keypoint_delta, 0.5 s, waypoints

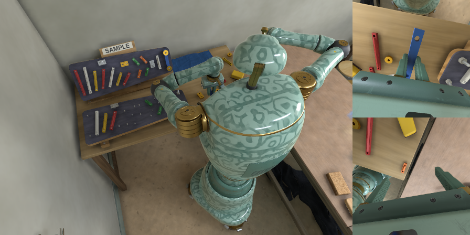R 436 945 937, -1 100 1, 60 0 80, 110. L 146 1007 814, 0 100 0, -97 0 -24, 18. Base. Camera 1120, -4 84 54, 100 5 0

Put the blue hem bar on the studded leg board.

R500500500 L349482501518501502484501496 B500500500
